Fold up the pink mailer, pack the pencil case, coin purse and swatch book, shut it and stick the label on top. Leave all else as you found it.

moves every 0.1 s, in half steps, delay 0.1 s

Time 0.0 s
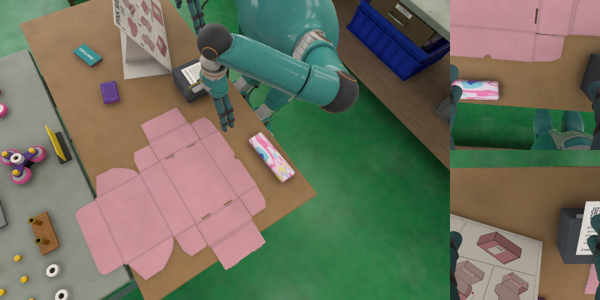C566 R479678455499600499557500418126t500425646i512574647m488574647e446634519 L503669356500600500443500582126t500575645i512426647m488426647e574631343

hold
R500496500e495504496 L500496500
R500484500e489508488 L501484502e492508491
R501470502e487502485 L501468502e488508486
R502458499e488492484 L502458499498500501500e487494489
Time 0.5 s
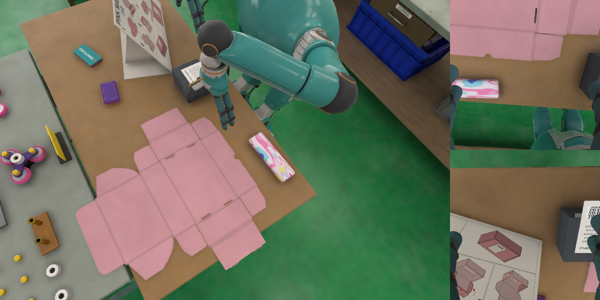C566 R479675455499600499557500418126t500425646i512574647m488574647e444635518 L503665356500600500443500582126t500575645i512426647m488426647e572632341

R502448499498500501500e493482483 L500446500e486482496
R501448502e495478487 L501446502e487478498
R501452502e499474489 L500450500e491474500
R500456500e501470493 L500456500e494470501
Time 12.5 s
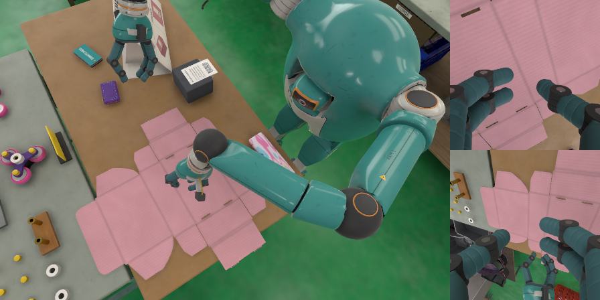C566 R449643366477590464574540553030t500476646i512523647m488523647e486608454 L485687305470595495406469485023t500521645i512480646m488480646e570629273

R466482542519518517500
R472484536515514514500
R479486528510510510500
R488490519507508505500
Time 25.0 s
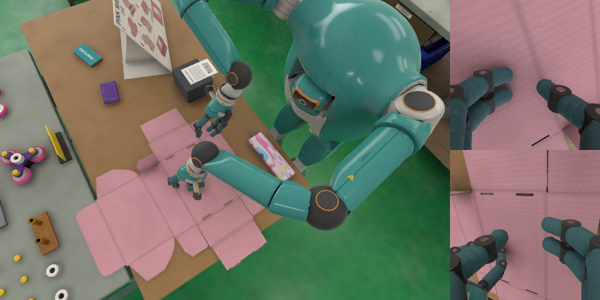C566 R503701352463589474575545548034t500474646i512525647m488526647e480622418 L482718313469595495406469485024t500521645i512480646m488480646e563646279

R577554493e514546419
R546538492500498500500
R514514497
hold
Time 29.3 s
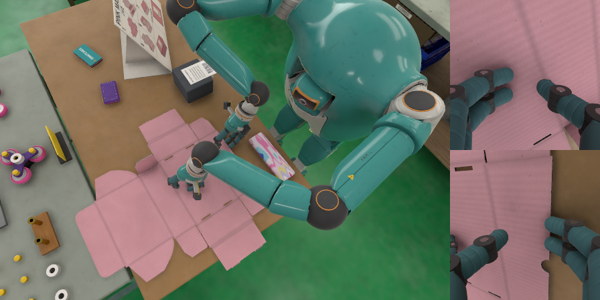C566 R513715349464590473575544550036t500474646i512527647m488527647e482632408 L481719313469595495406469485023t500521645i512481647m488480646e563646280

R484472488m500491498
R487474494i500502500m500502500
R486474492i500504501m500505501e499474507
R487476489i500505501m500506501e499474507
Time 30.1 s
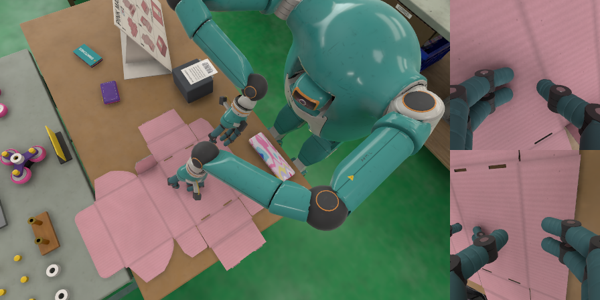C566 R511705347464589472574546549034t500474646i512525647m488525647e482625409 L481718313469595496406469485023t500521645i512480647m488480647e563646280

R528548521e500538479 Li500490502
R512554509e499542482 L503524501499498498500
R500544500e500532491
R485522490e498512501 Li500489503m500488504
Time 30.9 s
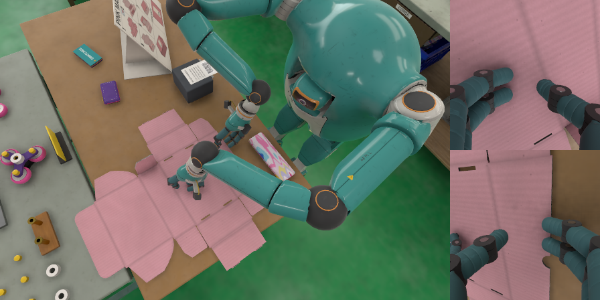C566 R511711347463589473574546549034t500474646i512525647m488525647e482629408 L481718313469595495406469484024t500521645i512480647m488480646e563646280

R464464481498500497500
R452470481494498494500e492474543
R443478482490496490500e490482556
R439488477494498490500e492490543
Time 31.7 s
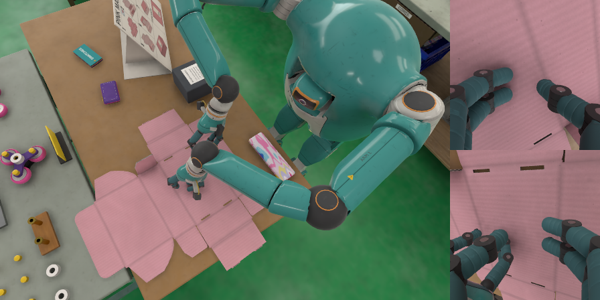C566 R492705338474592471578538550034t500474646i512525647m488525647e480624418 L481718313469595495406469484024t500521645i512480647m488480647e563646280

R471518482
R482512489
R495502498t500496500i500504500m500504500 Lm500489504
R513478515503500498500t500492500i500508500m500508500
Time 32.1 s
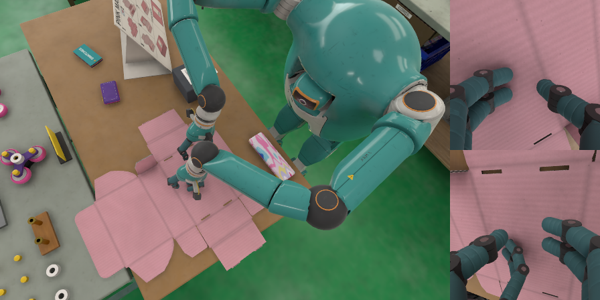C566 R488707335475593472578536550035t500473646i512526647m488526647e480626417 L481718313469595495406469484024t500521645i512480647m488480647e563646280

R529456534508500493500
R530448561511500491500
R523456581513500490500t500497500i500503500m500503500e501460562
R526478594513502490500t500494500i500506500m500506500e500470569 Li500490503
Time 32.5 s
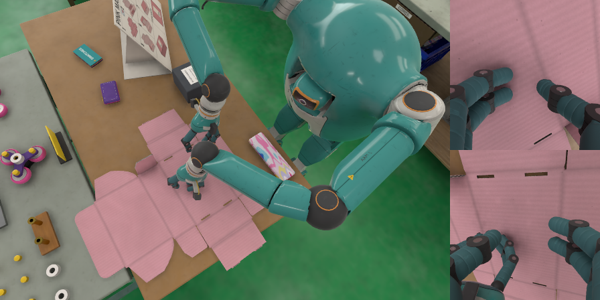C566 R493698345479595477580530552049t500466646i512532647m488532647e480619426 L481718313469595495406469484024t500521645i512480647m488480647e563646280

R535502595511502491500e501486562
R542516594511500491500e500498557
R544524590513500490500e501500550
R540530583511500491500
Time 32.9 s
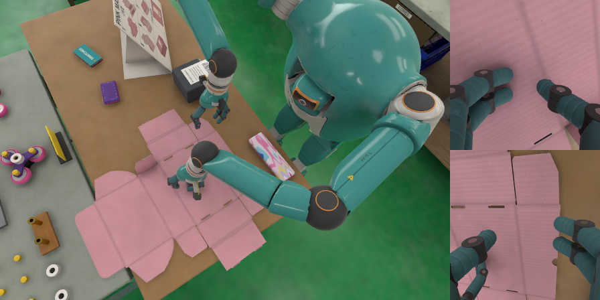C566 R502699365485598485582521554059t500461646i512538647m488538647e480617438 L481718313469595495406469484023t500521645i512480647m488480647e563646280

R532540572509500492500
R508556542508500493500 Lm500489503
R486562508
R484544495 Li500490502
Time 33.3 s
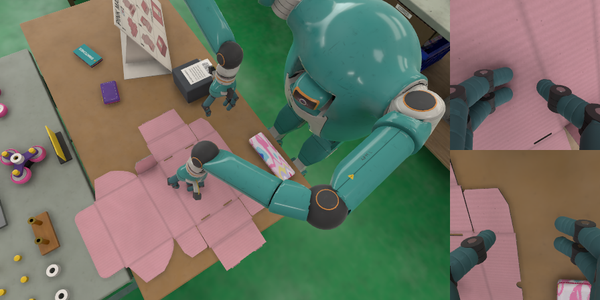C566 R506708377490599490582514555060t500461646i512538647m488538647e479623442 L481718313469595495406469484024t500521645i512480647m488480647e563646280

hold
R497502499 Lm500489503
hold
R501496497t500504500i500496500m500496500
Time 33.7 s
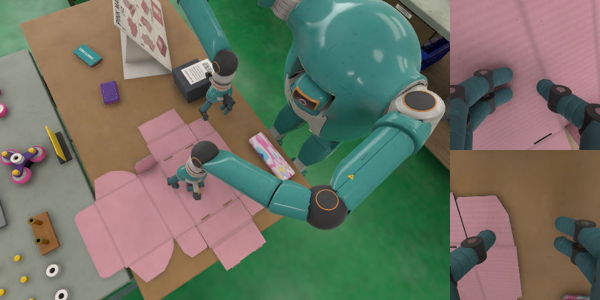C566 R505712377490599491582514555060t500461646i512538647m488538647e479624442 L481718313469595495406469484024t500521645i512480647m488480647e563646280

R508464493498500504500t500512500i500488500m500488500e505474497 Lm500489503
R519436485495498507500t500512500i500488500m500488500e508456491
R524448454490498515500t500505499i500496499m500496499
R525478422485500522500t500515496i500488497m500488497
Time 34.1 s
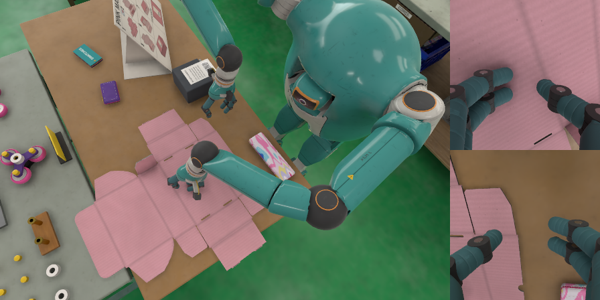C566 R508703374486598488581519555040t500471646i512528647m488528647e480618438 L481718313469595495406469484024t500521645i512480647m488480647e563646280

R524496404483500526500t500505499i500496499m500496499
R524502404480500525500t500513496i500489498m500489498e511512381 Lm500489503
R525530426484500521500t500495502i500503502m500503502e511528395
R520554454487500514500e510548421
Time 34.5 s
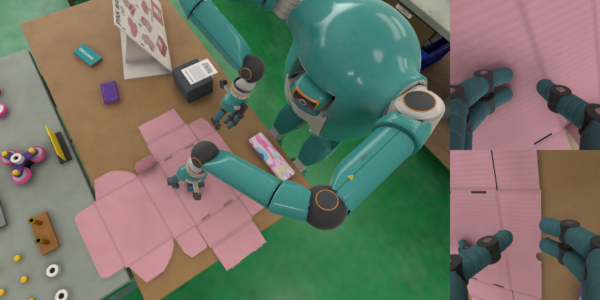C566 R514704353467591475576542551021t500482643i512520645m488520645e481622414 L481718313469595495406469484024t500521645i512480646m488480647e563646280

R511544480 Li500490502
Ri500502500m500502500
hold
hold
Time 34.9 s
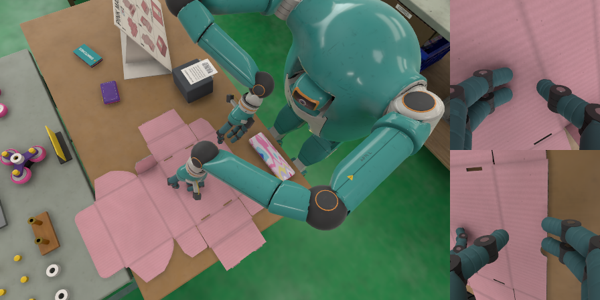C566 R515709351464589472574545549033t500474645i512525647m488525647e482627408 L481718313469595495406469484024t500521645i512480646m488480646e563646280

R497524502501498502500
R497542502 L503526501
R496542500
R495528498 L503528501
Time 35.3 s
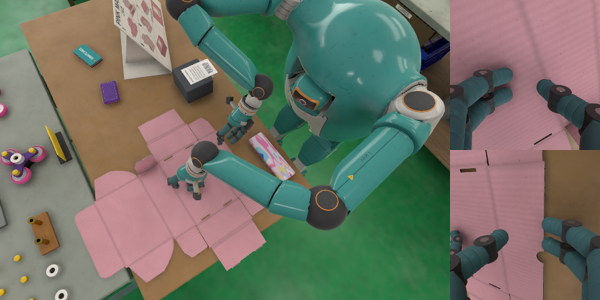C566 R515714351464589472574546550033t500474645i512525647m488525646e482632407 L481719313469595495406469484024t500521645i512480646m488480646e563646280

R496514498
R497506499 Li500490503
R497502499
hold
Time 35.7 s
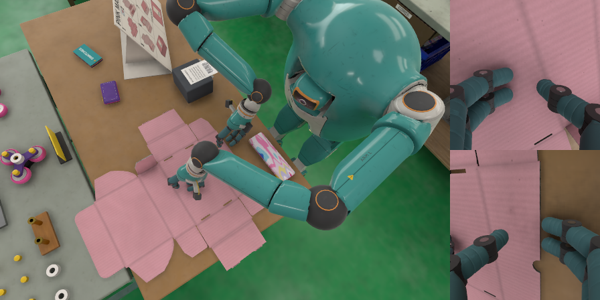C566 R514717351464589472574546550033t500474645i512525646m488525646e482633407 L481719313469595495406469484023t500521645i512480646m488480646e563646280

Lm500488504
R494504497 Li500490504
R490508494
R489506493
R488504491
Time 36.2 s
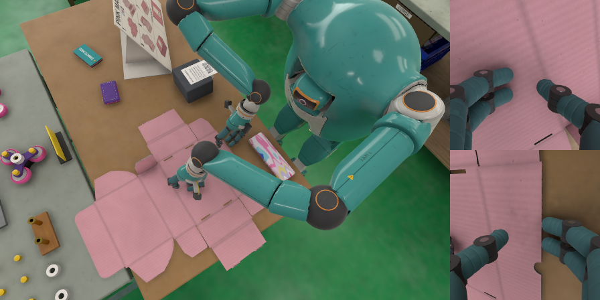C566 R514718350464589472574546550033t500474645i512524646m488525646e481634408 L481719313469595495406469484023t500521645i512480646m488480646e563646280

R486502492
R486502492e500490500
R487500494i500500501e500490500 Lm500487504
R490498494
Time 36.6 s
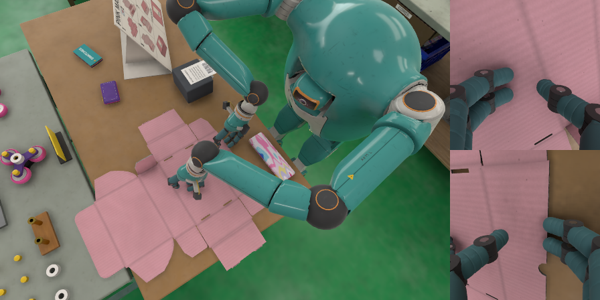C566 R512717350465589472574545550035t500474645i512527646m488527647e482632408 L482719313469595495406469484023t500521645i512481646m488481646e563646280

R490498494i500497500 Li500489503
Ri500496500m500497500
Rm500496500 Li500488503
Ri500494499m500495499
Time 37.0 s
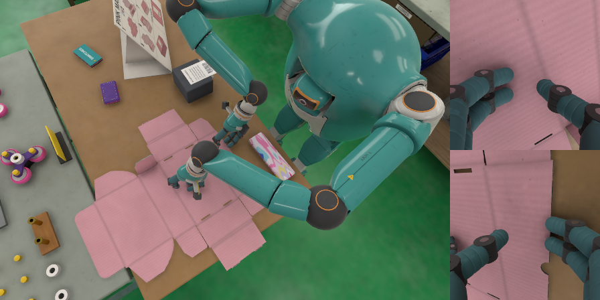C566 R512717349465589473574545551037t500474645i512528647m488528647e481632408 L481719313469595495406469484023t500521645i512480646m488480646e563646280

Rm500494499 Lm500486504
R490502494i500493499
R486502492m500493499
R486500492i500492499
R486496492i500491499m500492499
R488490491m500491498
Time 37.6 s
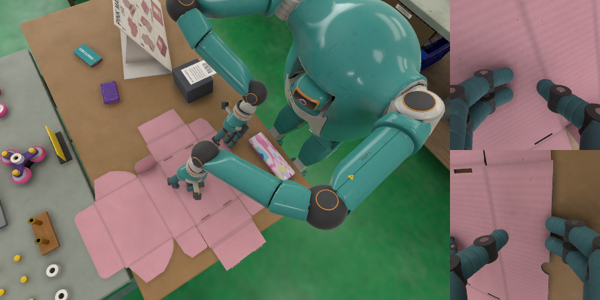C566 R512716349465590473574544551037t500474645i512529648m488529648e481632408 L481718313469595495406469484023t500521645i512480646m488480646e563646280

R488482491i500489498m500490498
R487474489m500489497
R483470487i500488497m500488497 Lm500485504
R483472487i500491498m500492498 Li500488504
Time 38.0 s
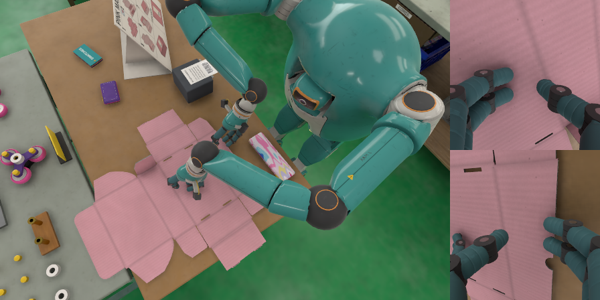C566 R509711347464589472574545550028t500474645i512519646m488519645e481628410 L481718313469595495406469484023t500521645i512480646m488480646e563646280

R486476492i500503500m500503501
R485476490i500506501m500506501e500476509
R488478491i500506501e503476505
R511484507 Li500488503
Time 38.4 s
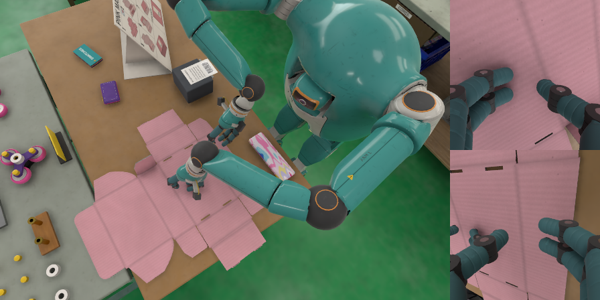C566 R507706346464589472573546550032t500474645i512523646m488523646e482624411 L481718313469595495406469484023t500521645i512480647m488480647e563646280

R532496523
R538522527 Li500488503
R530546520
R513554511e499540482
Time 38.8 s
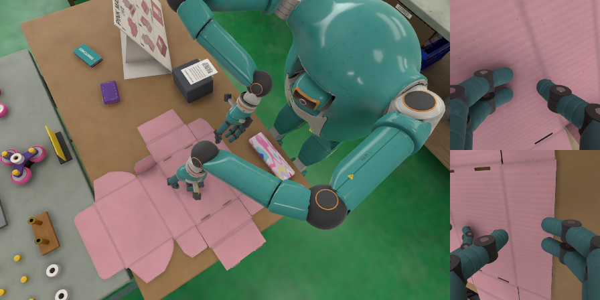C566 R514710351464589472574546550033t500474645i512525646m488524646e482628408 L481718313469595495406469484023t500521645i512480647m488480647e563646280

R498546501e499530489
R485524490e497512499 Lm500484503
R477502483e498496508
R474478483e498478513
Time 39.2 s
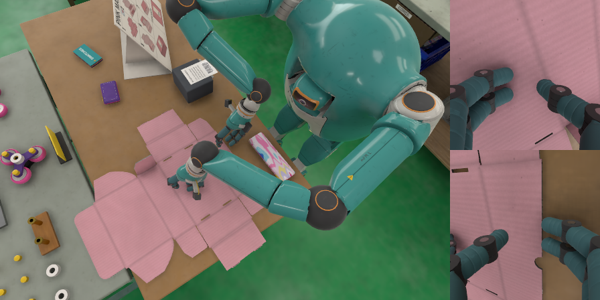C566 R513715350464589472574546550033t500474645i512525646m488525646e482631408 L481718313469595495406469484023t500521645i512480647m488480647e563646280

R475466484e499468514
R473462481e498468517 Li500488503
R467462478499498498500e498470524 Lm500484504
R454470480493498495500e492478543
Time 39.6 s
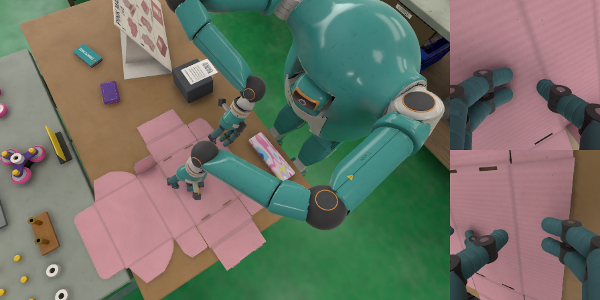C566 R507707346464589472573545550033t500474645i512525646m488525646e482624411 L481718313469595495406469484024t500521645i512480646m488480646e563646280

R443480482490498490500e488488560
R439488477495498487500e492494546
R441496469502498487500e498494517
R448506465506498490500
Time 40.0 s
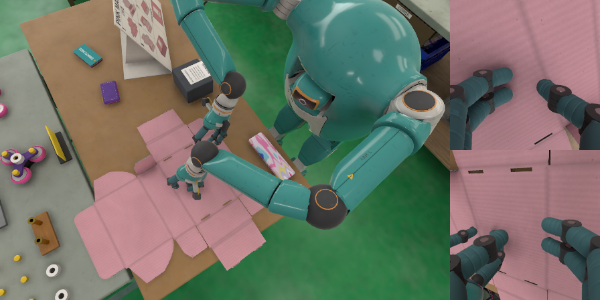C566 R495704341472591468576541550033t500474645i512525646m488525646e480622420 L481718313469595495406469484024t500521645i512480646m488480646e563646280

R453512467508500493500
R463518475507500496500
R473516481 Li500488504
R483512487
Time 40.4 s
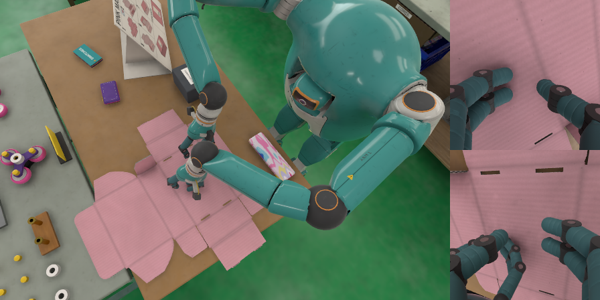C566 R487707335475593472577536552033t500474645i512525646m488525646e480625417 L481718313469595495406469484024t500521645i512480646m488480646e563646280

R494502497t500495500i500505500m500505500
R514478517502500496500t500492500i500508500m500508500
R528456537508500493500
R526448561509500492500e503454546
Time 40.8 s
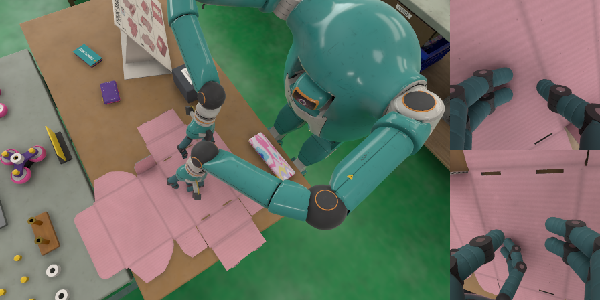C566 R490702339477594474578533553046t500468646i512531646m488531646e480622419 L481718313469595495406469484024t500521645i512480647m488480646e563646280

R521456582511500491500t500497500i500504500m500504500
R526478594513502490500t500494500i500506500m500506500
R534502593513502490500
R539518593513500490500
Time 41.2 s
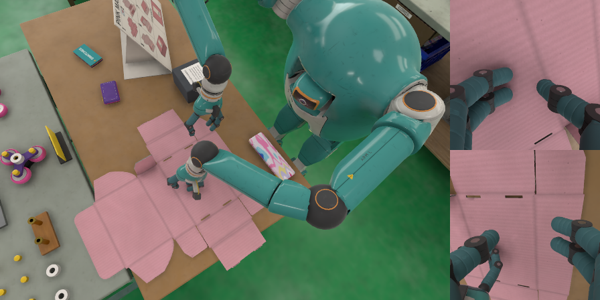C566 R497697358483597482580525554057t500462646i512536646m488536646e481616433 L481718313469595495406469484024t500521645i512480647m488480646e563646280

R542526591513500490500e500502553
R539532586511500491500e502504545
R530538573509500492500
R505552541507500496500 Lm500484504
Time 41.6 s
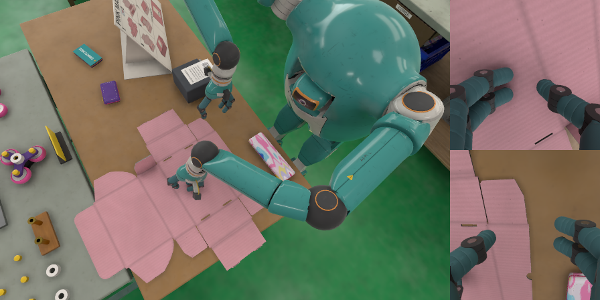C566 R505703376489599489581516556059t500461645i512538646m488537646e481617444 L481718313469595495406469484023t500521645i512480647m488480647e563646280

R486564508 Li500488503
R484544493502500499500
R491518496
hold
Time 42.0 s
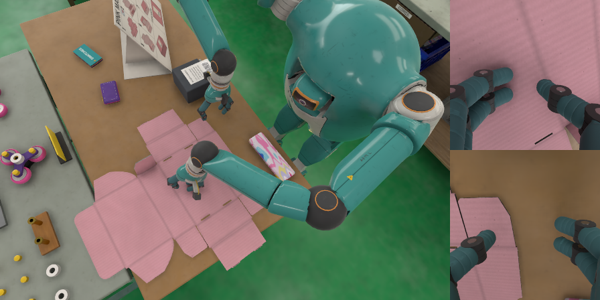C566 R503712377489599491581514556059t500461645i512538646m488538646e479623442 L481718313469595495406469484024t500521645i512480647m488480647e563646280

Lm500484504
R501494497t500504500i500496500m500496500
R511462496498500501500t500512500i500488500m500488500
R523434487496500505500t500512500e510458497
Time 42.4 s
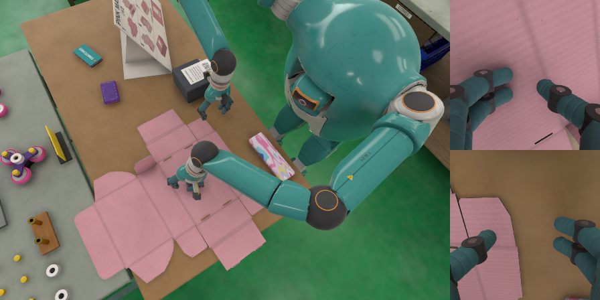C566 R504709377489599490581515556051t500465646i512534647m488534646e480621443 L481718313469595495406469484024t500521645i512480647m488480647e563646280

R528448456490498515500t500504499i500497500m500497500e504468454
R529478421483498523500t500515496i500489498m500489498e500490403
R527496402480500525500t500504500i500497500m500498500e503506379
R525502403480500525500t500514496i500489497m500489497e508512380
